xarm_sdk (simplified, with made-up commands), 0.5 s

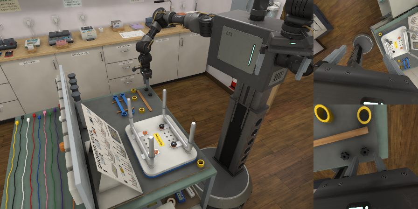R 296 -590 66, 0 0 -100, -15 -99 0, 44. L 301 280 558, 0 0 -100, 64 -76 0, 110. Base. Camera 937 552 876, -43 -67 -61, -84 54 -1
right.set_servo_cartesian([296.2, -589.8, 65.6, -179.9, 0.1, -8.8])
right.set_gripper_position(340)
left.set_servo_cartesian([300.8, 279.7, 557.8, -179.9, 0.1, 40.1])
left.set_gripper_position(850)
base.move(0.0, 0.0, 0.0)

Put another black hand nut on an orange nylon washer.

right.set_servo_cartesian([297.0, -589.8, 55.0, -180.0, 0.0, -8.8])
left.set_servo_cartesian([301.8, 280.5, 557.4, -179.9, 0.1, 40.1])
base.move(-0.1, 0.0, 0.0)
